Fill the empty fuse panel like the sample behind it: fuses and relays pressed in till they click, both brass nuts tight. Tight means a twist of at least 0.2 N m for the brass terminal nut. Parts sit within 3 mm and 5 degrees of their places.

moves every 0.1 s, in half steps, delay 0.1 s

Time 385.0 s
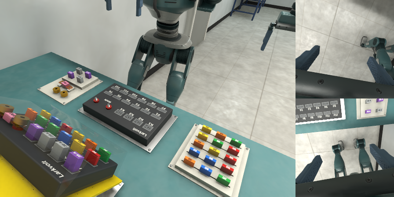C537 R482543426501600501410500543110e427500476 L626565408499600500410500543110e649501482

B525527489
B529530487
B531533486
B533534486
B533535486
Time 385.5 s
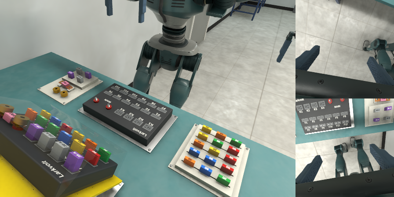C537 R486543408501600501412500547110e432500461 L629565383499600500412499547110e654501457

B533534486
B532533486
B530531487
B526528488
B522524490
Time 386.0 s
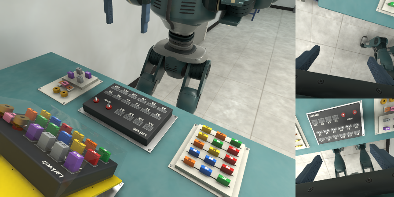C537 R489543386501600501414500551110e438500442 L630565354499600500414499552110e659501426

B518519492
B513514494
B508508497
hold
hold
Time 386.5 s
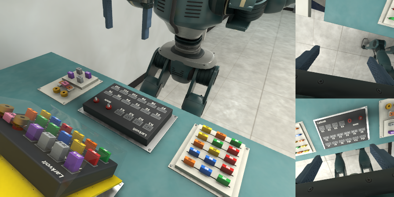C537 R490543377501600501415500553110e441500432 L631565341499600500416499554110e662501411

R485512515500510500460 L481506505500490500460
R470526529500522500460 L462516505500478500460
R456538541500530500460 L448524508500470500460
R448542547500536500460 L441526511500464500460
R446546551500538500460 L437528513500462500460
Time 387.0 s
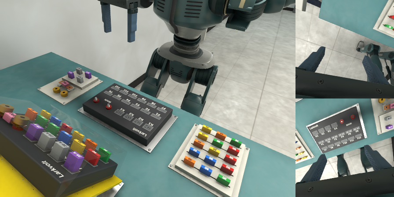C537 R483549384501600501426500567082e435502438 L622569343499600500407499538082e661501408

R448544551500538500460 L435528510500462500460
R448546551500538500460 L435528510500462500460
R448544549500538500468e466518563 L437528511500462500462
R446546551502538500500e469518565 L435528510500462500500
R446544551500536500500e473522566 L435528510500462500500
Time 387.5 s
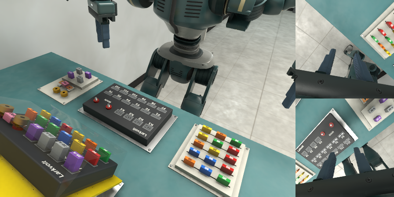C537 R468562398500600500455500589037e423508455 L604576346500600500400500503037e659505397

R448546551500536500500e475524571 L435528510500462500500
R448544549500538500500 L437526511498462502500
R446544549502538500500 L437528511500462502500
R446544551502538500500 L437528511500462500500
R448546551500538500500 L435528510500462500500
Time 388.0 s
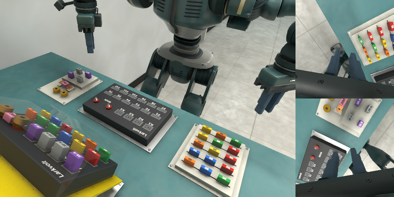C537 R454574412501600501489499599028e416515474 L586584349499600500405499468022e656519383

R448546551500538500500 L435528510500462500500
R448546551502536500500 L437528509500462500500e454572453
R448546551500538500500 L435528508500460502500e449564458
R448544551500538500500 L435528510498460502500e448564464
R448544551500538500500 L439530511500462500500
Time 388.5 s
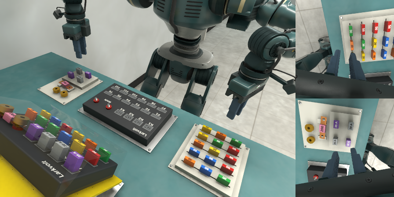C537 R439587426501600501525499597028e416522494 L568591352499600500423500436022e644539369

R448542547502534500500 L448532508500464500500
R453538542502532502500 L458536506500468500500
R465530532500526502500 L475538503500476500500
R478520522500516500500 L490532500500482502500
R490510512500508500500 L498518502
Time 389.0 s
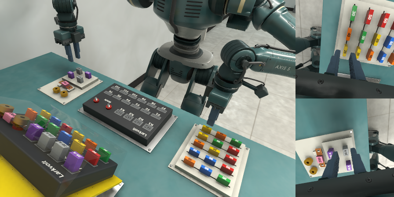C537 R428597437501600501552499585028e419526508 L557601354500600500445500417022e632553364

hold
L500500500
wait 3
R500498498
L500500498
R500500498
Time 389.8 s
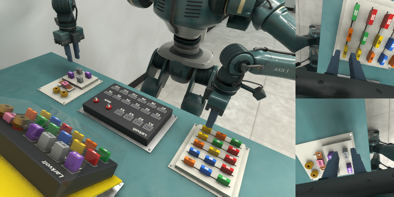C537 R427597438501600501554499584028e419527510 L557602354499600500446500416022e633554364

hold
hold
L496518501
L491536502
L491540502
L498532502
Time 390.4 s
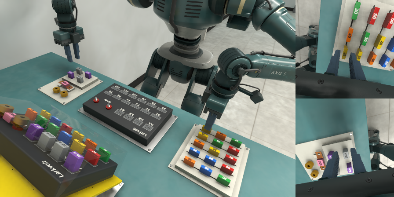C537 R427598437501600501554499584028e419527509 L556606354499600500446500416022e632556365

L500518500
hold
hold
L500500500500500500478
hold
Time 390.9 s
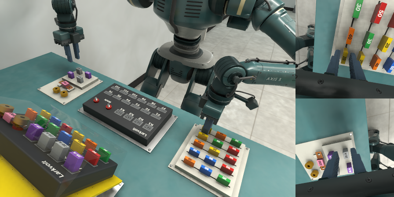C537 R427598437501600501554499584028e419527509 L556611354499600500446500416022e632557365

hold
hold
hold
hold
L500494500
L500468500
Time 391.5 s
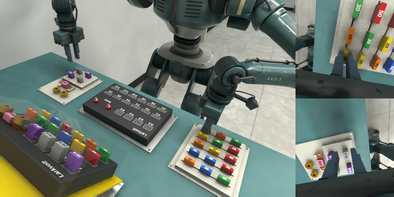C537 R427598437501600501554499584028e419527509 L556611354499600500446500416008e632557365

L498440502
L482422511
L461420521
L432448536e422510461
L412482549e400512459
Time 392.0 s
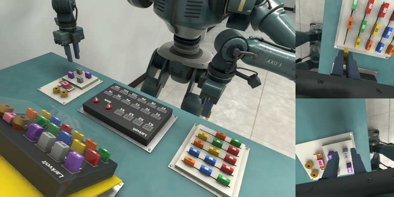C537 R427598437501600501554499584028e419527509 L550593357499600500446499416008e626556361

L402498555e391508461
L398502554e388498467
L398502554e386494477
L400500555e385504493
L400500555
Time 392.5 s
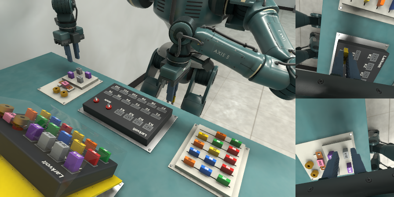C537 R427597437501600501554499584028e419527509 L523592372500600499446500416008e597557351

L400502555502498502500e385536527
L401502553e383552549
L401500553e390542557
L400500555e394520555
L403502553e403504553
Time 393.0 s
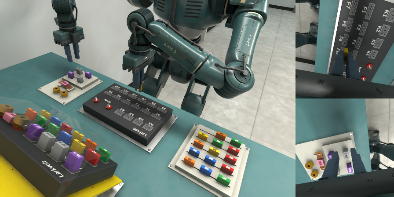C537 R427597437501600501554499584028e419527509 L495592387500600500447500415008e565565360

L407506550e414492549
L416512545
L443522530
L473530513
L494522501
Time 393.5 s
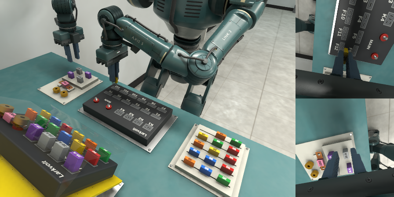C537 R427598437501600501554499584028e419527509 L475596398500600499447499415008e544564372

hold
L500502498
hold
L502502502
L504510509500502498500
L507518516498502498500
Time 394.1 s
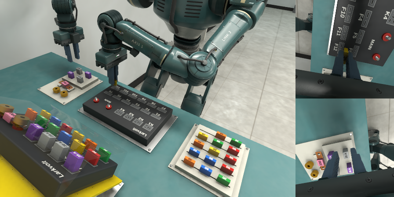C537 R427598437501600501554499584028e419527509 L475598399499600500447499415008e544565373

L506516511
L501510504
L500514500
L500522500
L502526500
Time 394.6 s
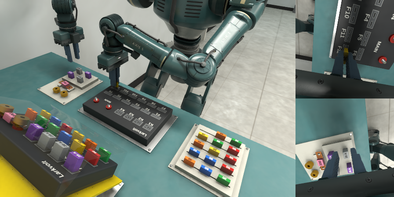C537 R427598437501600501554499584028e419527509 L476602401500600499446499416008e544567374

L500532500
L500530500
hold
L500510498
L502500498
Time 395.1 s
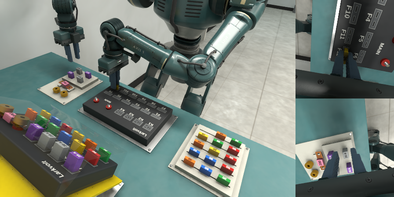C537 R427597438500600501554499584028e419527509 L476604401499600499446498416008e545569375

L502498500
hold
R500498500 L500498500
hold
L500498500500500500514
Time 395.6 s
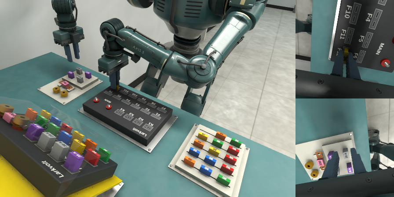C537 R427597437501600501554499584028e419527510 L476604401499600499446499416008e545569375

hold
hold
hold
L502496498
L506474491e498484487
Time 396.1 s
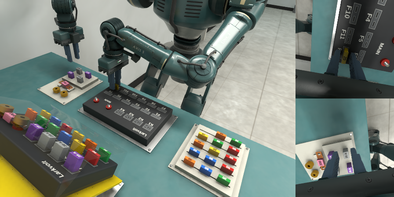C537 R427597437501600501554499584028e419527509 L476604401499600499446499416022e545569375

L514454478
L537462452
L561484426
L569498415
L569500413
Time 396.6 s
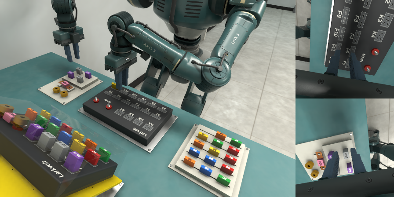C537 R427597437501600501554499584028e419527510 L486597388499600499446499416022e552566367

L569500413e581492458
L569500413e584476455
L570500411e586466455
L569500413e584472467
L569498413e577480480
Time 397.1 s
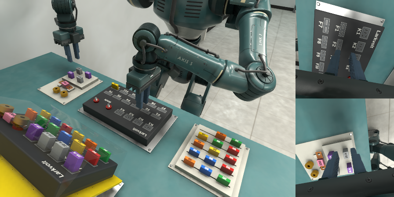C537 R427598437501600501554499584028e419527510 L504597364499600499446499416022e576563355

L567498413e576484488
L569500413e571482491
L569500413e566480494
L567500413e562480497
L567502415e555482500
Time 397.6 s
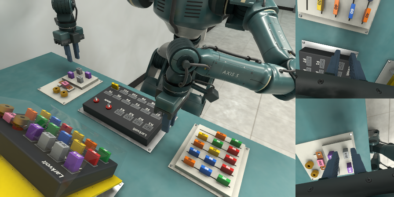C537 R427597437501600501554499584028e419527510 L523597340499600500446500416022e596557352

L561512422e546486503
L553524435
L532534459
L511536484
L502524498
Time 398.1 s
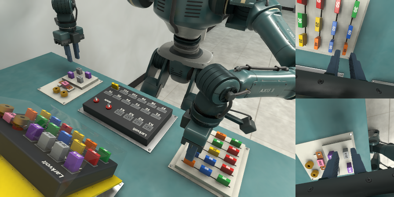C537 R427597437501600501554499584028e419527509 L536602324499600500446500416022e607555353

L500508500
hold
hold
L500514500
L500526500
L500530500
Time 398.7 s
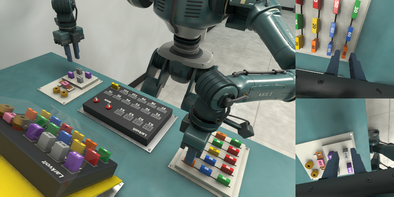C537 R427597437501600501554499584028e419527509 L536606324500600500446500416022e607556353

L500524500
hold
L500504500
hold
L500500500500500500478
hold
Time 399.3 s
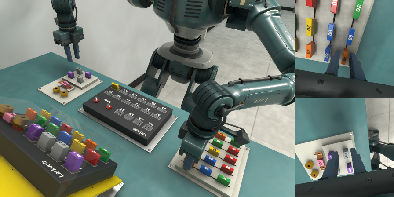C537 R427597437501600501554499584028e419527509 L536611324500600500446500416022e607558354

hold
hold
L500500500
hold
L500484500
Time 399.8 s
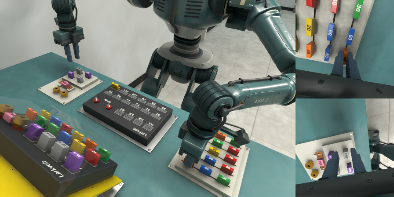C537 R427597437501600501554499584028e419527509 L536611324500600500446500416008e607558354

L500458500
L493432507
L483416517
L465428536e474478485
L445462557
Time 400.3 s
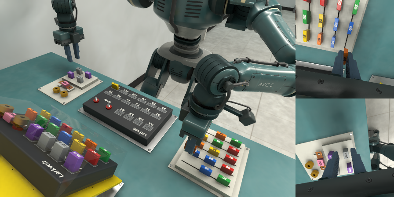C537 R427597437501600501554499584028e419527509 L534595326499600499446499416008e606554352

L432488571
L427498576
L424500577e435504498
L424502577e434490496
L426500578e429494501
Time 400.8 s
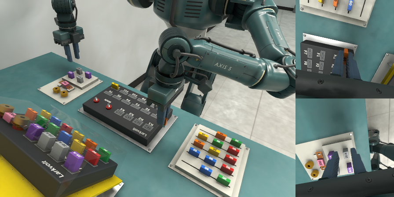C537 R427597437501600501554499584028e419527509 L515592346500600499446499416008e591555350

L426500578
L427502576
L425502575
L425500575
L424500577
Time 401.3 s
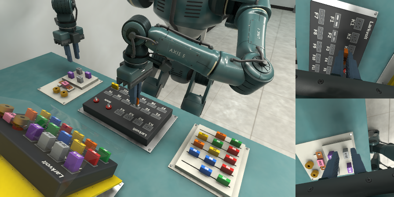C537 R427597437501600501554499584028e419527509 L495592367500600499446499416008e570556353

L424500577
L427500576e421494540
L430506572e427490541
L437516566
L455526546
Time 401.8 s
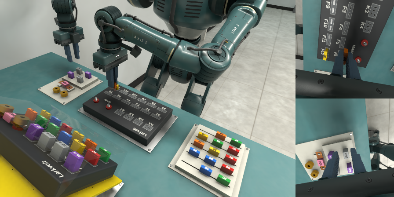C537 R427598437501600501554499584028e419527509 L475593388500600499446499416008e547555364

L479534523
L495528507
hold
L500502500
hold
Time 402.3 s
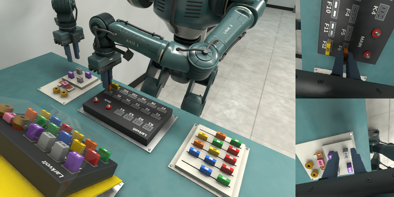C537 R427597437501600501554499584028e419527509 L470599392499600499446499416008e542558369

hold
L502508498
L502516498
L502520498
L500522500
L500526500
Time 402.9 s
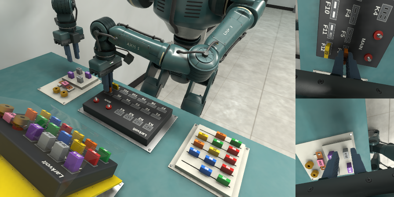C537 R427597437501600501554499584028e419527510 L471602392500600499446499416008e543559370

L500532500
L500528500
L500524500500500498500
L500508500
L500498500
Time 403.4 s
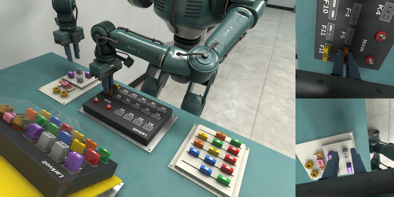C537 R427597437501600501554499584028e419527509 L471605392499600499446499416008e543560370

L500496500
hold
hold
hold
L500496500500500500514
hold
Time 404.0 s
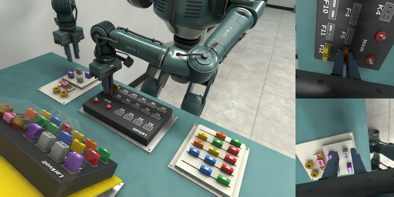C537 R427597437501600501554499584028e419527510 L471605392500600499446499416008e543560370

hold
hold
L502496498
L507474493
L517454485e510478479
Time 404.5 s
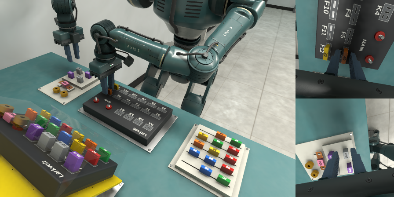C537 R427598437501600501554499584028e419527510 L471603392500600499446499416022e543560370

L542464463e538486462
L568484441e566500451
L580498432e582508452
L582500430e587504457
L582500432e591502462
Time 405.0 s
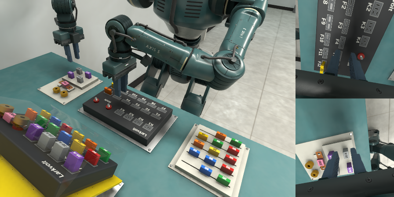C537 R427597437501600501554499584028e419527510 L486597379499600499446499416022e556558360

L582500432e587498468
L582500430
L580500430
L580500432
L580500432
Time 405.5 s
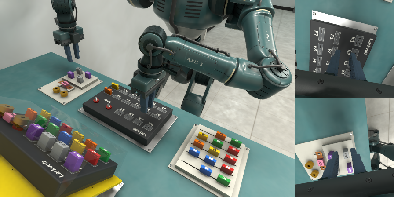C537 R427597437501600501554499584028e419527510 L508597360499600500446499416022e581558352

L582500432
L582500430e582478499
L580500430e577476502
L578500431e572476505
L570514440
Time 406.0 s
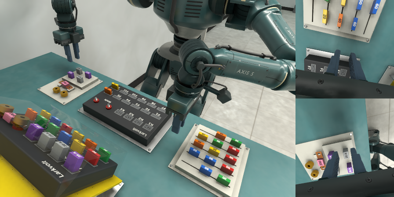C537 R427598437501600501554499584028e419527510 L531597340500600500446500416022e604553351

L558526450
L536534470
L514534488
L502522498
L500508500
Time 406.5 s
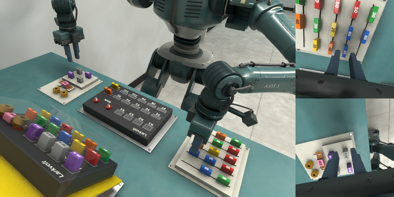C537 R427597437501600501554499584028e419527510 L541604331500600500446500416022e615552354

hold
hold
L500514500
L498528500
L500530500
L500524500
